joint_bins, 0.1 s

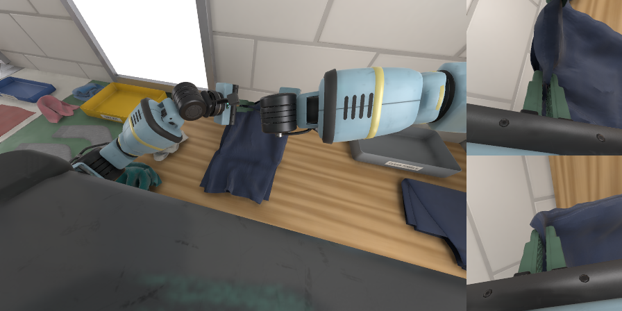R joints 123 12 -112 104 -135 89 15, 576 -51 1049, 81 -22 -54, -56 -3 -83, 7. L joints 62 34 -41 113 48 -51 -55, 574 77 1040, 64 -65 -41, -56 -4 -83, 7. Torso joints 462. Base. Head 15 55. Camera 148 18 1368, 55 15 -82, 26 -97 0

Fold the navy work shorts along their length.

128 129 128 129 128 127 127 13 128 128 128 128 128 128 128 11 128 128 128 128 128 128
